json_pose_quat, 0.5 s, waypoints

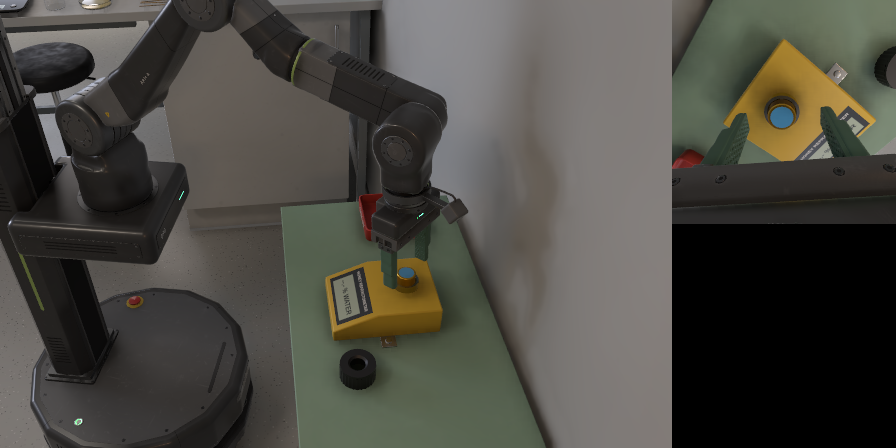R 663 -304 933, 6 -5 -100, -56 -83 0, 72. Camera 642 -1080 1648, -9 77 -63, 99 11 0
{"arm": {"position": [0.663, -0.304, 0.933], "rotation": [0.013, 0.956, -0.292, 0.036], "gripper": 0.072}}

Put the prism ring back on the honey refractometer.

{"arm": {"position": [0.626, -0.396, 0.949], "rotation": [0.009, 0.998, 0.053, 0.013]}}
